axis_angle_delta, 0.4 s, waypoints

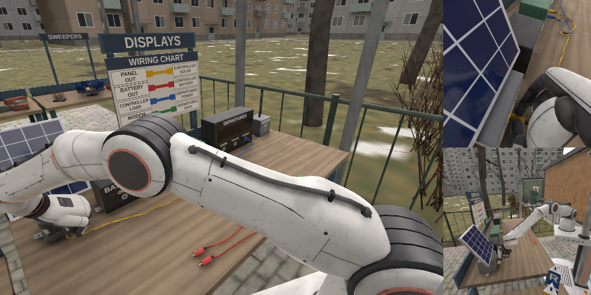R 613 577 33, 24 35 -91, 46 -87 -21, 0, tips 23 54 154, 26 81 157, 9 64 89, -14 61 80, -32 59 73. Base. Camera -66 272 594, 85 -27 -44, -31 -95 -1

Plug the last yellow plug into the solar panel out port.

position: -0.6 -0.8 1.6; rotation: -0.46 0.33 0.82 0.2; gripper: 0.3; thumb: 0.0 -0.3 0.0; index: 0.0 0.3 0.0; middle: 0.0 0.0 0.0; ring: 0.0 0.0 0.0; little: 0.1 -0.1 0.1
base: 0.0 0.0 0.0
